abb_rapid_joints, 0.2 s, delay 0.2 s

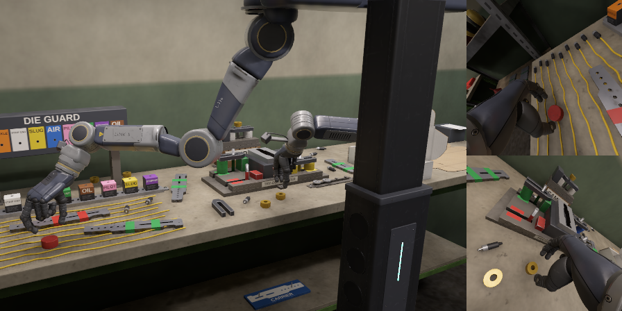R joints 60 8 -126 100 -30 -89 80, 321 -2 63, 0 0 -100, 97 -25 0, 41, tips 14 19 124, 23 75 125, 6 74 126, -10 40 66, -22 39 60. L joints 67 35 -18 54 -22 -67 60, 309 707 62, 0 0 -100, 26 -96 0, 52, tips 15 -13 124, 23 -80 125, 6 -80 126, -10 -40 66, -21 -39 60. Torso joints 746. Base. Camera -778 743 518, 86 -44 -27, -46 -89 1
T_ROB_R: MoveAbsJ [60.0,8.1,-126.4,100.3,-30.3,-89.4,80.1], vmax, fine, tool0;
T_ROB_R: g_MoveTo 41.0;
T_ROB_R: Set_thumb [14.4,18.6,124.4];
T_ROB_R: Set_index [23.4,74.8,125.5];
T_ROB_R: Set_middle [6.4,74.4,125.5];
T_ROB_R: Set_ring [-10.1,40.3,66.2];
T_ROB_R: Set_little [-21.6,38.8,59.9];
T_ROB_L: MoveAbsJ [66.5,35.0,-17.6,54.5,-21.6,-67.0,60.1], vmax, fine, tool0;
T_ROB_L: g_MoveTo 52.2;
T_ROB_L: Set_thumb [15.1,-12.9,124.3];
T_ROB_L: Set_index [23.2,-80.1,125.3];
T_ROB_L: Set_middle [6.2,-80.2,125.5];
T_ROB_L: Set_ring [-9.8,-40.4,65.8];
T_ROB_L: Set_little [-21.4,-39.1,59.6];
Set_torso [746.5];
Set_base [0.0,0.0,0.0];

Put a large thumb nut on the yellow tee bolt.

T_ROB_R: MoveAbsJ [59.7,7.2,-126.3,99.4,-30.9,-89.1,80.7], vmax, fine, tool0;
T_ROB_R: g_MoveTo 41.2;
T_ROB_R: Set_thumb [14.6,18.4,124.4];
T_ROB_R: Set_index [23.4,74.8,125.4];
T_ROB_R: Set_middle [6.4,74.5,125.5];
T_ROB_R: Set_ring [-10.1,40.2,65.8];
T_ROB_R: Set_little [-21.4,38.8,60.0];
T_ROB_L: g_MoveTo 52.5;
T_ROB_L: Set_thumb [15.2,-13.0,124.3];
T_ROB_L: Set_index [23.2,-81.0,125.3];
T_ROB_L: Set_middle [6.1,-80.1,125.5];
T_ROB_L: Set_ring [-9.8,-40.5,65.8];
T_ROB_L: Set_little [-20.9,-39.1,59.0];
